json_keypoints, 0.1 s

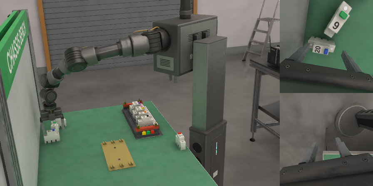R 350 -260 142, 0 0 -100, -95 30 0, 54. L 467 642 70, 0 0 -100, -44 -90 0, 94. Base. Camera -1059 1468 895, 66 -66 -35, -71 -70 -4
{"right": {"points": [349.9, -259.6, 261.8, 385.5, -271.3, 141.9, 314.8, -248.7, 141.7]}, "left": {"points": [467.1, 642.9, 189.9, 441.7, 591.2, 70.1, 492.5, 693.7, 69.7]}, "base": [0.0, 0.0, 0.000]}

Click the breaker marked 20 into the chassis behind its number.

{"right": {"points": [350.0, -259.7, 261.7, 385.6, -271.4, 141.8, 314.9, -248.9, 141.6]}, "left": {"points": [467.4, 642.1, 178.6, 442.2, 590.5, 58.7, 493.1, 692.9, 58.5]}}
